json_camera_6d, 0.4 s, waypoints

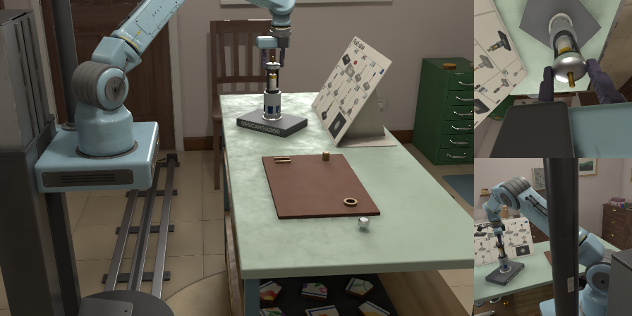R 140 -310 1744, 0 92 40, -98 7 -16, 47. Base. Camera 612, -1 -92 -39
{"arm": {"position": [0.140, -0.310, 1.744], "rotation": [0.174, 0.389, -0.905, -0.985, 0.073, -0.158], "gripper": 0.047}, "base": [0.000, 0.000, 0.000]}

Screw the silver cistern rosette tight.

{"arm": {"position": [0.140, -0.307, 1.741], "rotation": [-0.005, 0.389, -0.921, -1.000, 0.004, 0.007], "gripper": 0.040}, "base": [0.000, 0.001, 0.000]}
